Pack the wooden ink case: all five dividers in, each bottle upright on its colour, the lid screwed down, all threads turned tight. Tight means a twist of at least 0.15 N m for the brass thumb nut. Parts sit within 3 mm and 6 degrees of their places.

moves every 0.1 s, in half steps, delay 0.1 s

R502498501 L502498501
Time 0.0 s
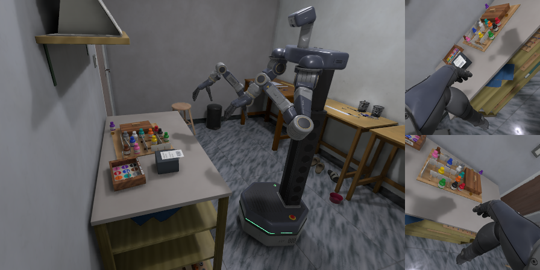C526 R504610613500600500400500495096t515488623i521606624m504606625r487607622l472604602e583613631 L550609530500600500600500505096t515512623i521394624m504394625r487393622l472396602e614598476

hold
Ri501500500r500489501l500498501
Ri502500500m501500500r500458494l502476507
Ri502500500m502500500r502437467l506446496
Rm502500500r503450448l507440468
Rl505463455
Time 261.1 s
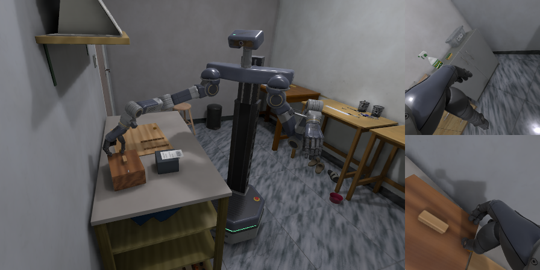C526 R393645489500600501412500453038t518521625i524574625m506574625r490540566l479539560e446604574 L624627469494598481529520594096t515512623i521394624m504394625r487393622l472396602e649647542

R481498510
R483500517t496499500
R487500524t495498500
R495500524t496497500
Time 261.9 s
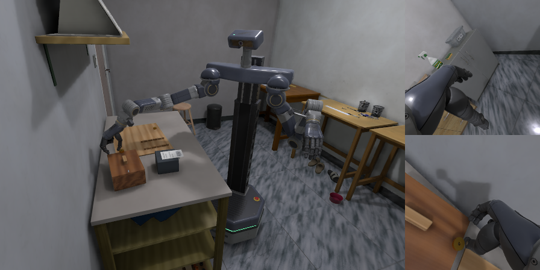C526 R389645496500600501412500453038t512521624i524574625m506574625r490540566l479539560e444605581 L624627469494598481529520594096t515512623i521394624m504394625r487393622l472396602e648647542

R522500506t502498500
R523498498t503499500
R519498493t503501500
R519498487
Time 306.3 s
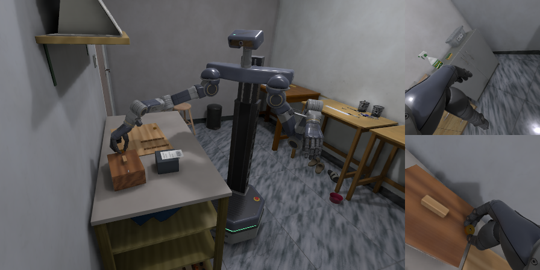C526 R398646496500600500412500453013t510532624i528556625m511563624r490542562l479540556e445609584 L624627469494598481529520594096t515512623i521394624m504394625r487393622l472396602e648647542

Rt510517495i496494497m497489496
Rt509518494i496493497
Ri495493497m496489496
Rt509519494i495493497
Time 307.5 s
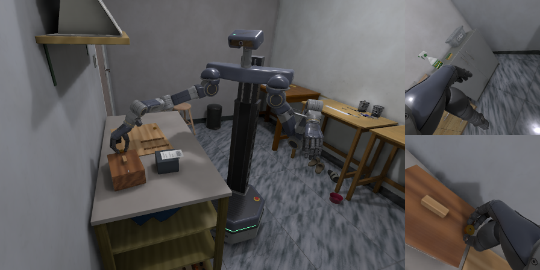C526 R398646496500600500412500453022t517527625i524565625m502563625r490542562l479540556e445609584 L624627469494598481529520594096t515512623i521394624m504394625r487393622l472396602e648647542

Rt492499500i506496500m506504500
Rt490501500i506494500m508504500
Rt494503500i503494500m506501500
Rt500510498i499493499m503496499
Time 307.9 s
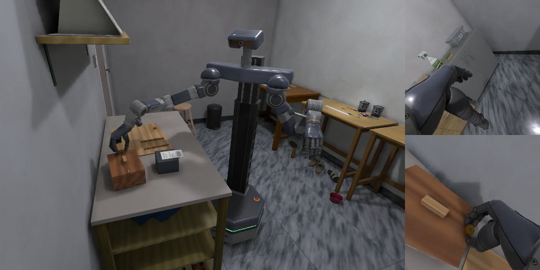C526 R398646496500600500412500453021t508527625i532560626m510567625r490542562l479540556e445609584 L624627469494598481529520594096t515512623i521394624m504394625r487393622l472396602e648647542

Rt505517496i494490497m500490497
Rt507520495i493489497m498488497
Rt510517496i495493498m498488497
hold
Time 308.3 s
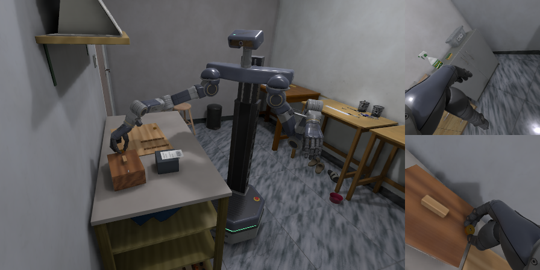C526 R398646496500600500412500453013t509532624i528556625m511563625r490542562l479540556e445609584 L624627469494598481529520594096t515512623i521394624m504394625r487393622l472396602e648647542

Rm497489496
Rt510518495i496493497
hold
hold
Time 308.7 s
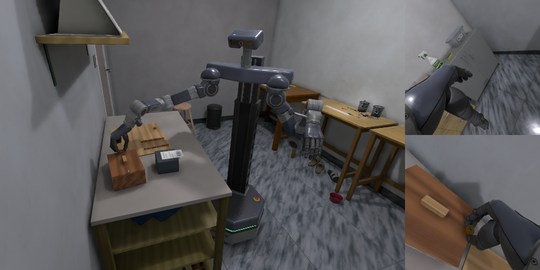C526 R398646496500600500412500452013t510531625i528557625m511562625r490542562l479540556e445609584 L624627469494598481529520594096t515512623i521394624m504394625r487393622l472396602e648647542

Ri496493497
hold
Ri496493497
Rt504516495m498493497
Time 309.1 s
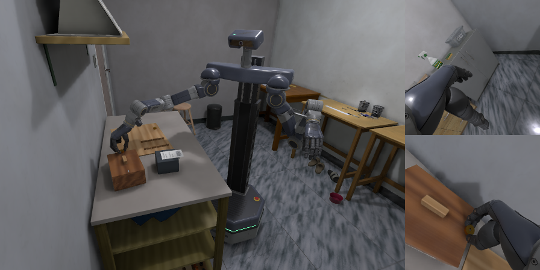C526 R398646496500600500412500452014t510531625i527558625m510562625r490542562l479540556e445609584 L624627469494598481529520594096t515512623i521394624m504394625r487393622l472396602e648647542

Rt502505498i500498499m498499499
Rt500496500i503503500m498504500
Rt501495500m498504500
Rt502496500i501504500m498503500
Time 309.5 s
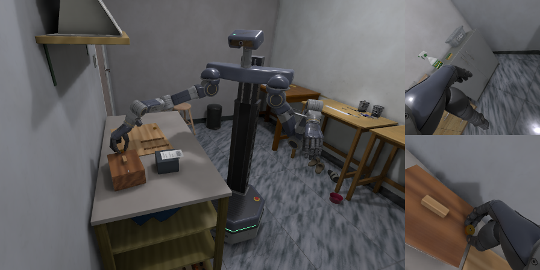C526 R398646496500600500412500453019t510528624i529560625m508566625r490542562l479540556e445609584 L624627469494598481529520594096t515512623i521394624m504394625r487393622l472396602e648647542

Rt503498500i499504500m497500500
Rt504499500i498504500m496499500
Rt499500500i500499500m501500500
Rt500499500i498502500m501501500r500500501
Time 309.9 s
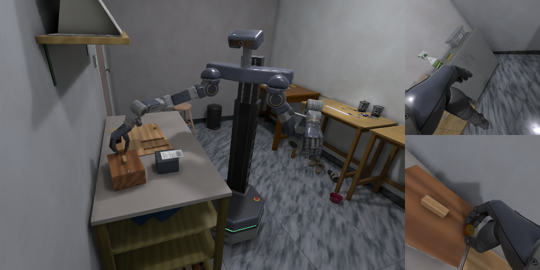C526 R398646496500600500412500453024t513526624i528564625m505566625r490542562l479540556e445609584 L624627469494598481529520594096t515512623i521394624m504394625r487393622l472396602e648647542

Rt502499500i496504500m501502500r500500502l500500502
Ri496505500
Rt502506500i497495500m500496500r500499503l500499503
Rt501505500i499495500
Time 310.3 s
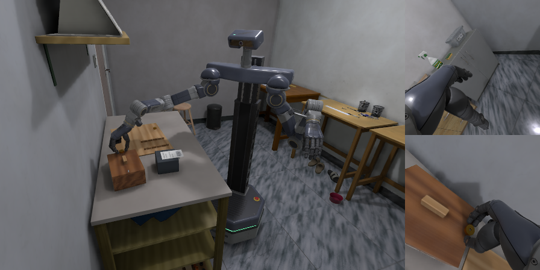C526 R398646496500600500412500453025t515526624i524566625m506567625r490541565l479540558e445609584 L624627469494598481529520594096t515512623i521394624m504394625r487393622l472396602e648647542

Rt500505500i499495500
Rt500499500i500497500m500496500
Rt500499500i499500500m500496500
Rt500503499i500499499m500501500
Rt501511498i499496499m500499499r500500499l500500499
Rt501514496i499494498m500496498r500500497l501500497
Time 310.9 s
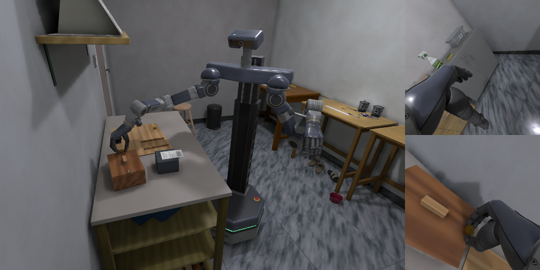C526 R398646496500600500412500453019t515528624i524562625m506563625r490541566l478539559e445609583 L624627469494598481529520594096t515512623i521394624m504394625r487393622l472396602e648647542

Rt501510498i499495499
Rt501511497i499494498r500500497l501501497
Rr500500497l501500498
Rt501512497l500500498
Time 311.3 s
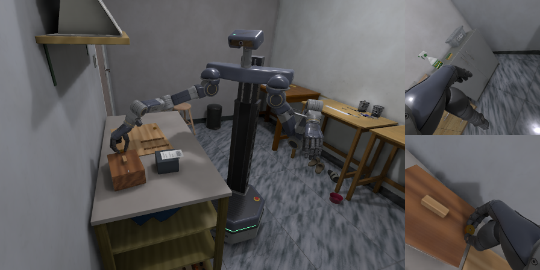C526 R398646496500600500412500453017t515530624i523561625m506563625r490541561l479540555e445609584 L624627469494598481529520594096t515512623i521394624m504394625r487393622l472396602e648647542

Ri499494498m499495498r500500497l500500498
Rt501513496l500500498
Ri499493498m500495498r500501497l500501498
Rl500501498
Rt501514496r500501498
Rm500495498l500501499
Rr499501498l500501499
hold
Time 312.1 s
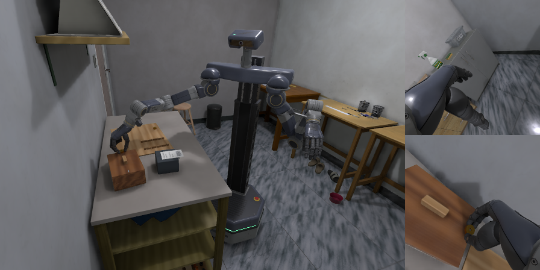C526 R398646496500600500412500453016t515530624i524561625m507562625r490543556l478542551e445609584 L624627469494598481529520594096t515512623i521394624m504394625r487393622l472396602e648647542

Rt501515496m500494498r500501499
Ri499492498
Rt501516495
Rm499494497
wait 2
Rt501514496i499493498r500500501l500500501
Rt500499500i502502500m499502500r500499502
Rt500495500i503504500m498505500r500499502l500499502
Rt498496500i504502500m500505500r500499502
Rt495498500i505499500m503504500r500500502l501499502
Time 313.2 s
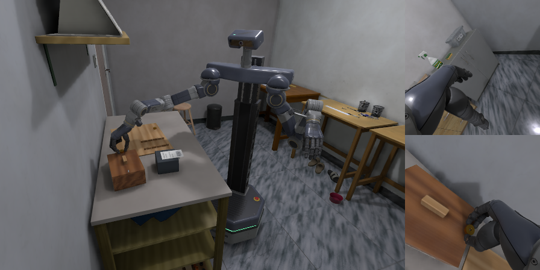C526 R398646496500600500412500453023t515527624i527564626m504566624r490541558l478541553e445609584 L624627469494598481529520594096t515512623i521394624m504394625r487393622l472396602e648647542

Rt493500500i505496500m506503500
Rt494501500i504495500m506502500r500500502
Rt498506499i500494499m504498499l500500501
Rt503514497i495492498m501492498
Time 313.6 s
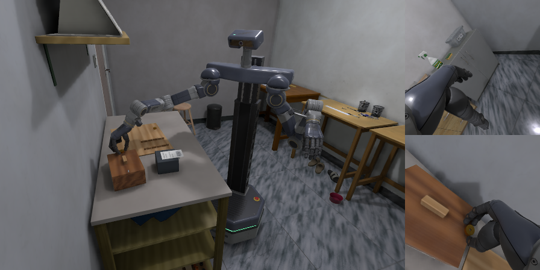C526 R398646496500600500412500453020t508528624i532559625m511568624r490541560l479541554e445609584 L624627469494598481529520594096t515512623i521394624m504394625r487393622l472396602e648647542

Rt506520495i492490497m498487497l500500501
Rt510518496i494493498m497488497
Ri495494498r500500501
Ri496494498
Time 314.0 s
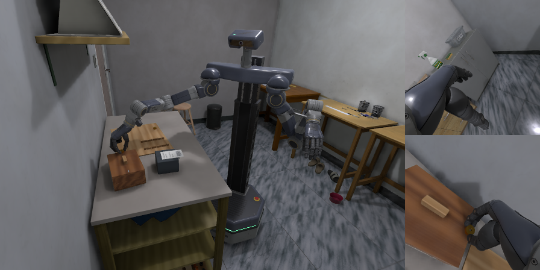C526 R398645496500600500412500452013t509532624i527557625m511563624r490541561l478541555e445609584 L624627469494598481529520594096t515512623i521394624m504394625r487393622l472396602e648647542

Rt510518494i495494497m496489496
Rt511519494i495494497m495489496l500500501
Ri495494497m495488497
Rt511520493i495493497
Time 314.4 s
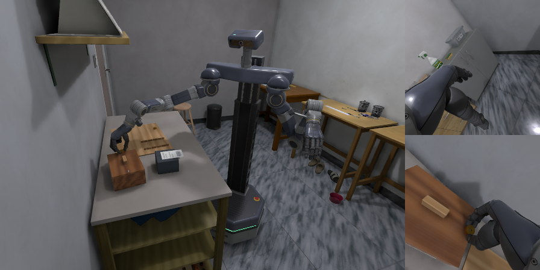C526 R399645496500600500412500452014t511531624i524559625m507562624r490541562l478540556e445609583 L625627469494598481529520594096t515512623i521394624m504394625r487393622l472396602e648647542

Ri495493497m498487496
hold
Rt508501500i497503500m497497500
Rt509498500i499505500m495500500
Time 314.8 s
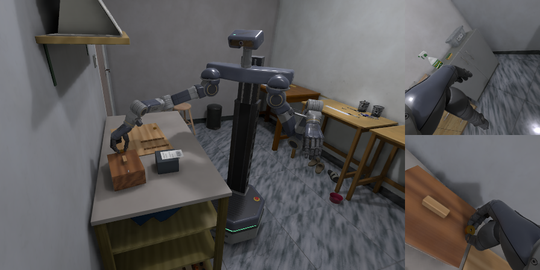C526 R398645496500600500412500452016t514530625i520563626m504560625r490541562l478540556e445609584 L624627469494598481529520594096t515512623i521394624m504394625r487393622l472396602e648647542

Rt508497500i501505500m495502500
Rt503497500i503503500m498504500
Rt495498500i507499500m504506500
Rt489499500i509495500m509506500
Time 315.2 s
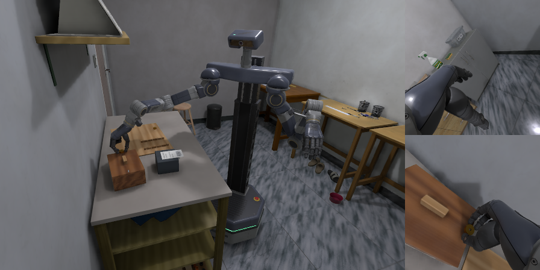C526 R398646496500600500412500453024t518526625i525566626m502565625r490541562l478540556e445609584 L624627469494598481529520594096t515512623i521394624m504394625r487393622l472396602e648647542

Rt487500500i509492500m510505500
Rt492504499i504493499m507501499
Rt500511498i498492499m503495498
Rt505519496i494490498m500489497
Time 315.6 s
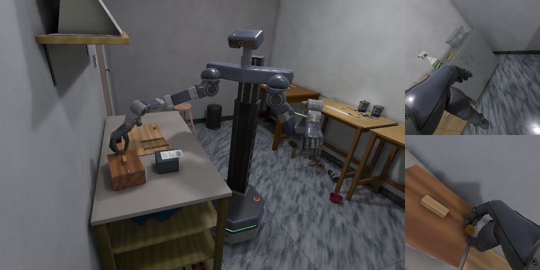C526 R398646496500600500412500453017t508530624i530558625m511566624r490541562l478540556e445609584 L624627469494598481529520594096t515512623i521394624m504394625r487393622l472396602e648647542

Rt507520495i493490497m498488497
Rt510518496i495493498m497489497
Rt510518495
Rt510518494i496494497m497489496
Rt510519494i495494497m496489496
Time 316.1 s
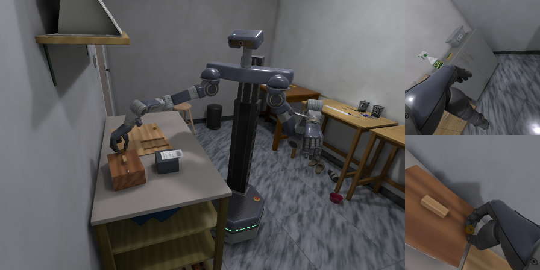C526 R398645496500600500412500453014t511531625i527558626m510563624r490541562l478540556e445609584 L624627469494598481529520594096t515512623i521394624m504394625r487393622l472396602e648647542

Rt510519493i494494496
Rt509520493i494493497m496488496
Rt509520493i495493497m497487496
Rm497487496
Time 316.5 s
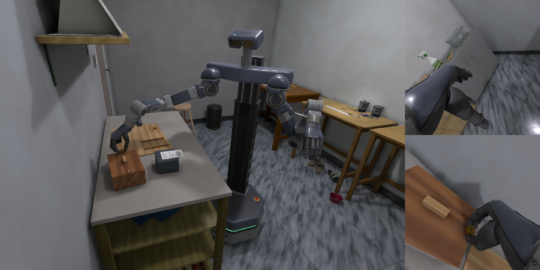C526 R399646496500600500412500452015t512531624i521560625m506562625r490541562l478540556e445609583 L625627469494598481529520594096t515512623i521394624m504394625r487393622l472396602e648647542

Rt509521493i497493497
Rt505514496i498495498m499492497
Rt507504499i500502500m497497499
Rt509497500i501506501m496501500
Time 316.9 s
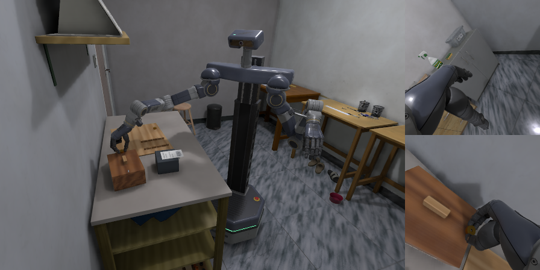C526 R399646496500600500412500452017t515530625i520564626m501560625r490541562l478540556e445609583 L625627469494598481529520594096t515512623i521394624m504394625r487393622l472396602e648647542

Rt508497500i502506500
Rt503497500i503502500m500504500
Rt497498500i504500500m503504500
Rt495498500i505498500m504504500
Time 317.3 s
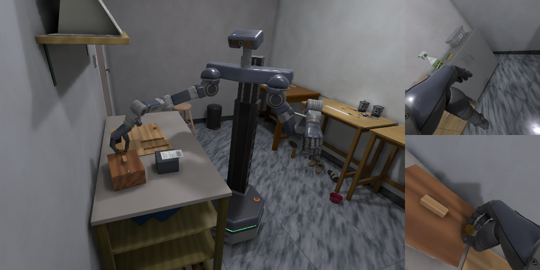C526 R398646496500600500412500453023t520527625i523567626m500564625r490541562l478540556e445609584 L624627469494598481529520594096t515512623i521394624m504394625r487393622l472396602e648647542

Rt501500500i499500500m499500500
Rt499500500i498502500m501501500r500500501l500500501
Rt498499500i499502500m504503500r500500502l501499503
hold
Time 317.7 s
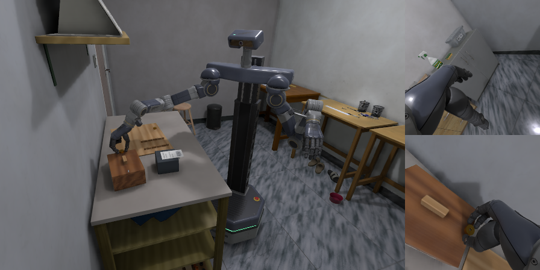C526 R398646496500600500412500453026t517526625i523568626m503566625r490541563l478540557e445609584 L624627469494598481529520594096t515512623i521394624m504394625r487393622l472396602e648647542

R502490501t498493500i500506500m503508500r499500502l501499502
R502470504m501507500
R500456518500498500500r500499501
R496460544500494500500r500499501
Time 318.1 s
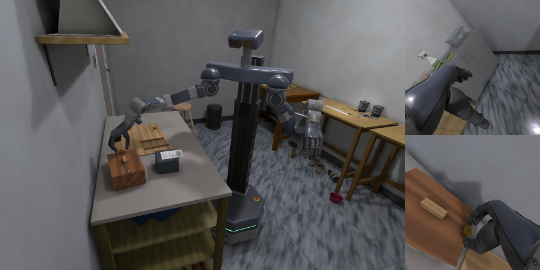C526 R398640498500600500412500452039t515520625i523573626m506574625r490541565l479539559e444607585 L624627469494598481529520594096t515512623i521394624m504394625r487393622l472396602e648647542

R491472572500488500500t500501500i500499500m500499500e492502567
R488486596500484500500r500500501e496512590
R488496611500482500500r500500501e506522600
R486500620500480500500e516526601
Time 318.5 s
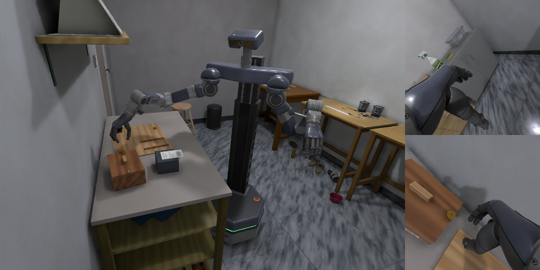C526 R396637517500600500418500443037t515521625i523573626m506573625r490540566l479539559e443610603 L624627469494598481529520594096t515512623i521394624m504394625r487393622l472396602e649648541

R485498624500478500500e524524598
R486498626501478498500e531520593
R486498626501478498500e533516584
R486498626500480500500e537514577
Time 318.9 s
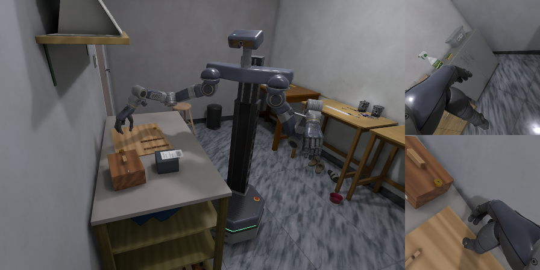C526 R392637544500600500428500430037t515521625i523572626m506573625r490540566l479539559e449614624 L624627469494598481529520594096t515512623i521394624m504394625r487393622l472396602e649647542

R485498627500480500500e537512567
R485500627501478498500e535506557
R486500626501478498500e531500550
R485498624500478500500e527496545
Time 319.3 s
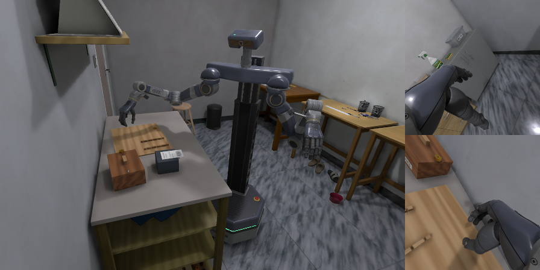C526 R388637572500600500440500420037t515521625i523572626m506573625r490540566l479539559e457616637 L624627469494598481529520594096t515512623i521394624m504394625r487393622l472396602e648647542

R485498624500478500500e523490538
R486498623500480500500
R488498614502480501500
R489498601502482501500
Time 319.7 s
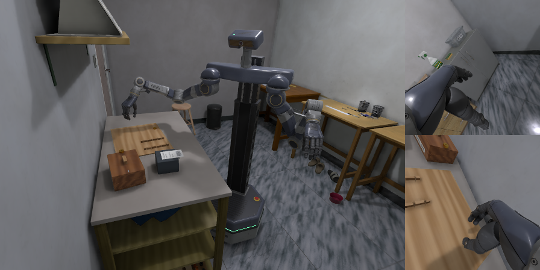C526 R384637600500600499455499411037t515521625i523572626m506573625r490540566l479539559e461614644 L624627469494598481529520594096t515512623i521394624m504394625r487393622l472396602e649647541

R491498587502486501500
R494498571501488498500
R496498550501490498500
R499498523
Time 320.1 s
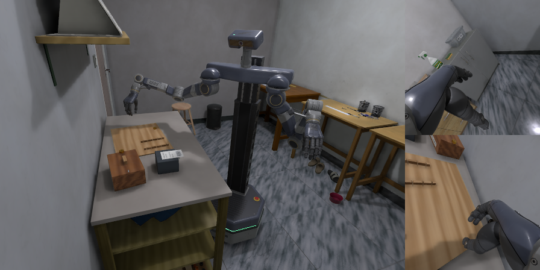C526 R382637613500600499462500408037t515521625i523572626m506573625r490540566l479539559e461610646 L624627470494598481529520594096t515512623i521394624m504394625r487393622l472396602e649647541

R500498506
hold
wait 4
R501498498
hold
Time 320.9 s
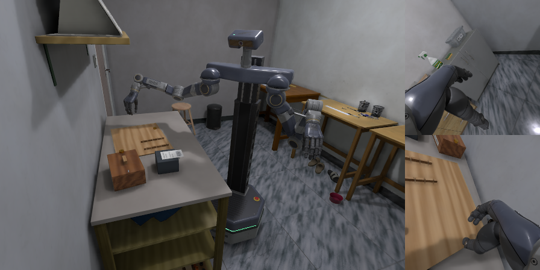C526 R382637614500600500462500407037t515521625i523572626m506573625r490540566l479539559e460609646 L624627469494598481529520594096t515512623i521394624m504394625r487393622l472396602e649647541

R503498500
hold
hold
B504505496
B510513487
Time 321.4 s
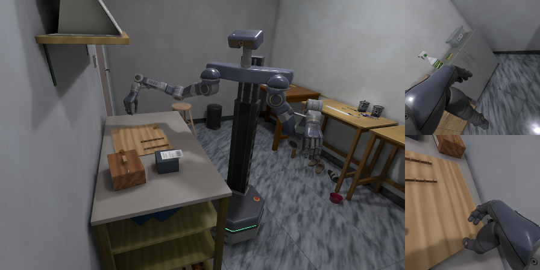C526 R382637614500600500462500407037t515521625i523572626m506573625r490540566l479539559e461609645 L624627469494598480529520593096t515512623i521394624m504394625r487393622l472396602e649647540

B518524477
B526533469
B532540463
B536545458
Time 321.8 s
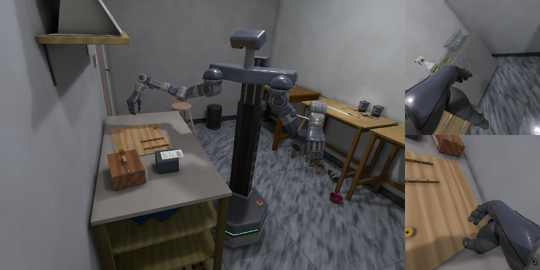C526 R391636615500600500455500411037t515521625i523572626m506573625r490540566l479539559e473610640 L621627453493598481536521591096t515512623i521394624m504394625r487393622l472396602e650647518

B539548455
B540549453
B539547454
R500500500 B536543458
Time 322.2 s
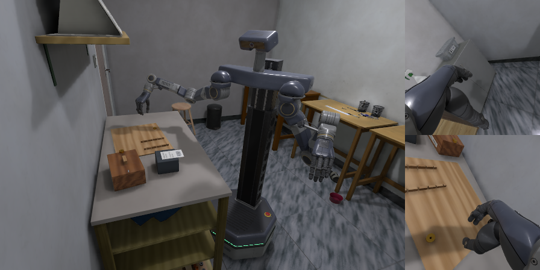C526 R405636614500600500443500418037t515521625i523572626m506573625r490540566l479539559e490609627 L611627422490598482548520585096t515512623i521394624m504394625r487393622l472396602e650647482

B531538464
B524531470
B517522478
B510512488
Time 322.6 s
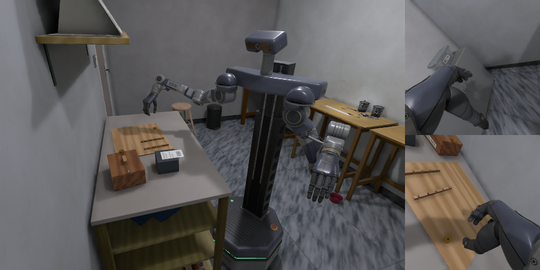C526 R416636612500600500435500424037t515521625i523572626m506573625r490540566l479539559e501609618 L601628399488598484557520580096t515512623i521394624m504394625r487393622l472396602e646647459

hold
hold
hold
hold
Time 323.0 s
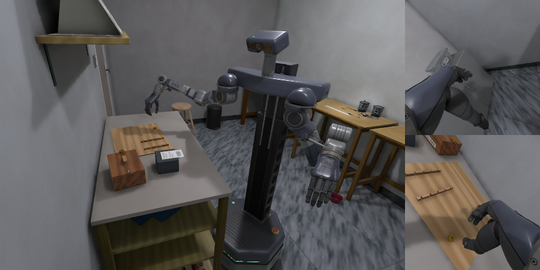C526 R417637613500600500434500425037t515521625i523572626m506573625r490540566l479539559e502609618 L599627398488598483558520579096t515512623i521394624m504394625r487393622l472396602e646647458

hold
hold
hold
hold
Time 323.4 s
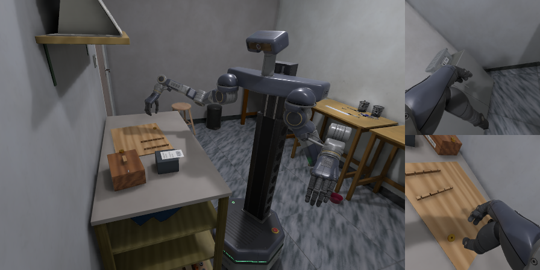C526 R417637613500600500434500425037t515521625i523572626m506573625r490540566l479539559e502609617 L599627397488598484558520579096t515512623i521394624m504394625r487393622l472396602e646647457

R502482501
R504472501
R504510501
R506558502
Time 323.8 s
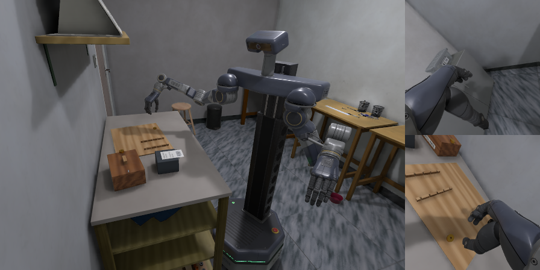C526 R417634613500600500434500425037t515521625i523572626m506573625r490540566l479539559e501609618 L599627397488598483558520579096t515512623i521394624m504394625r487393622l472396602e646647457

R505582504500502500500
R505578504
R504564501e511526494
R504546501
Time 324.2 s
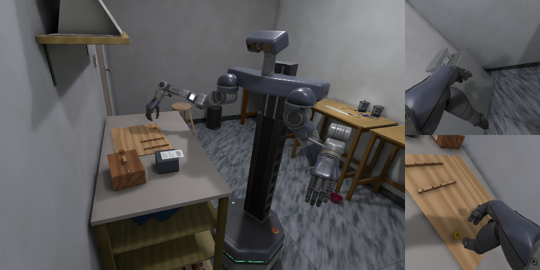C526 R418651613500600500433500425037t515521625i523572626m506573625r490540566l479539559e504617615 L599627397488598483558520579096t515512623i521394624m504394625r487393622l472396602e646647457

R502522501
R503506500
hold
hold
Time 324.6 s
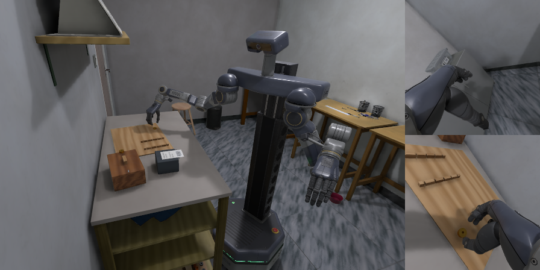C526 R418655614500600500433500425037t515521625i523572626m506573625r490540566l479539559e505618615 L599627397488598483558520579096t515512623i521394624m504394625r487393622l472396602e646647457

hold
hold
R502510501
R503520500
R503524500
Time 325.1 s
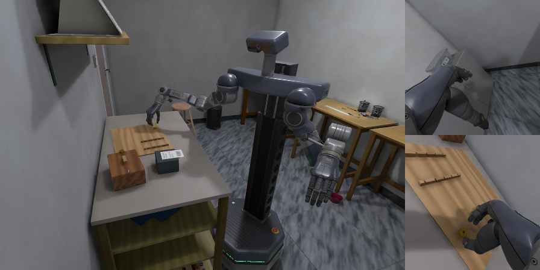C526 R418658614500600500433500425037t515521625i523572626m506573625r490540566l479539559e505619614 L599627397488598483558520579096t515512623i521394624m504394625r487393622l472396602e646647457

R503524500t500501500i500499500
R503522500t500506499i500496499m500498500r500500499
R503520500t500503500i500496500m500497500r500499500
R500516500t500504500i500495500m500496500r500500501
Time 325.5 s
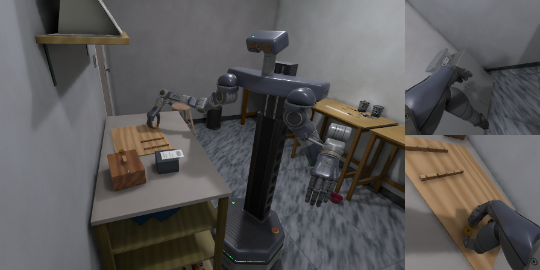C526 R419663614500600500433500425031t515524624i523569625m506571625r490540566l479539559e505621613 L599627397488598483558520579096t515512623i521394624m504394625r487393622l472396602e646647457

R500512500t500503500i500496500m500496500r500500501
Rt500504500i500494500m500496500
R503500500t500504500i500495500m500496500
Rt500504500i500495500m500496500
